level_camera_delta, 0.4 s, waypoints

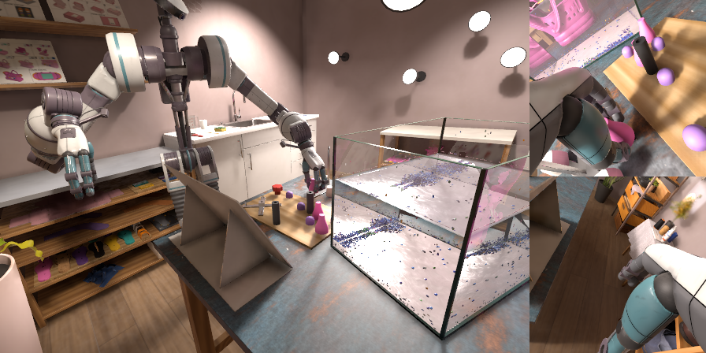R -525 218 643, 0 100 0, 47 0 -88, 119, tips 21 -14 152, 30 130 154, 6 130 155. L 186 418 982, 0 100 -1, -48 0 88, 32, tips 21 -31 153, 30 -83 155, 6 -83 155. Camera 470, -2 34 94, 100 7 0

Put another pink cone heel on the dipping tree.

R500500500t500500500i500500500 L502513499500500500485t502474493i500517495m501509497
